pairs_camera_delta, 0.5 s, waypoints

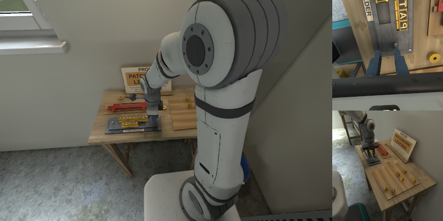R -60 39 687, -1 64 77, -2 -77 64, 24. Camera 1419, 0 -65 -76

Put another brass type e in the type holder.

position x=+204 y=-4 z=+9 rotation rx=-0.2 ry=+4.6 rz=+5.1
